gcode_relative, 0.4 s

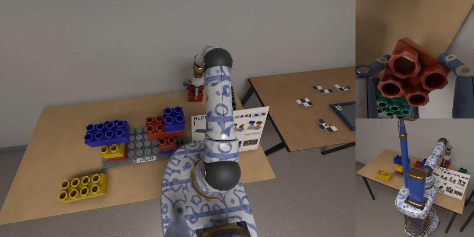R 629 -72 121, 1 0 -100, 98 -18 1, 110, tips 0 -61 147, 56 31 147, -56 31 147. Base. Head -8 60. Camera 6 142 859, 50 -7 -87, -14 -99 0

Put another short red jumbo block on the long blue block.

G91 G1 X-28.1 Y82.4 Z40.5 A-0.2 B0.0 C1.4 S94.6
